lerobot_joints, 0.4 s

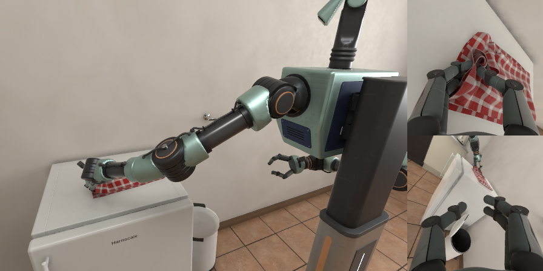R joints -38 5 117 90 -68 -54, 276 -32 924, 32 94 -12, 70 -15 70, 30, tips 0 -24 145, 12 23 147, -12 23 146. L joints 7 58 46 111 -40 61, 523 713 892, 79 -1 -62, 39 -77 50, 6, tips 0 11 142, 12 -12 144, -12 -12 144. Torso joints 761. Camera -395 687 1419, 83 -43 -35, -44 -90 4
{"right_j1.pos": -38.1, "right_j2.pos": 4.5, "right_j3.pos": 117.5, "right_j4.pos": 90.5, "right_j5.pos": -68.3, "right_j6.pos": -53.7, "right_grip.pos": 24, "right_thumb_x.pos": 0.0, "right_thumb_y.pos": -24.1, "right_thumb_z.pos": 145.5, "right_index_x.pos": 11.5, "right_index_y.pos": 23.2, "right_index_z.pos": 146.7, "right_middle_x.pos": -11.5, "right_middle_y.pos": 23.0, "right_middle_z.pos": 146.3, "left_j1.pos": 6.8, "left_j2.pos": 57.6, "left_j3.pos": 45.5, "left_j4.pos": 111.1, "left_j5.pos": -39.9, "left_j6.pos": 61.2, "left_grip.pos": 5, "left_thumb_x.pos": 0.0, "left_thumb_y.pos": 11.4, "left_thumb_z.pos": 142.0, "left_index_x.pos": 11.5, "left_index_y.pos": -12.3, "left_index_z.pos": 144.2, "left_middle_x.pos": -11.5, "left_middle_y.pos": -12.0, "left_middle_z.pos": 144.3, "t1.pos": 761.2}

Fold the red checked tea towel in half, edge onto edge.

{"right_j1.pos": -38.2, "right_j2.pos": 4.5, "right_j3.pos": 117.5, "right_j4.pos": 90.4, "right_j5.pos": -68.3, "right_j6.pos": -53.7, "right_grip.pos": 24, "right_thumb_x.pos": 0.0, "right_thumb_y.pos": -24.3, "right_thumb_z.pos": 145.9, "right_index_x.pos": 11.5, "right_index_y.pos": 24.0, "right_index_z.pos": 145.9, "right_middle_x.pos": -11.5, "right_middle_y.pos": 22.5, "right_middle_z.pos": 146.3, "left_j1.pos": 2.2, "left_j2.pos": 59.6, "left_j3.pos": 46.6, "left_j4.pos": 119.2, "left_j5.pos": -41.2, "left_j6.pos": 59.2, "left_grip.pos": 16, "left_thumb_x.pos": 0.0, "left_thumb_y.pos": 19.2, "left_thumb_z.pos": 145.5, "left_index_x.pos": 11.5, "left_index_y.pos": -18.1, "left_index_z.pos": 146.1, "left_middle_x.pos": -11.5, "left_middle_y.pos": -18.1, "left_middle_z.pos": 146.2, "t1.pos": 761.2}
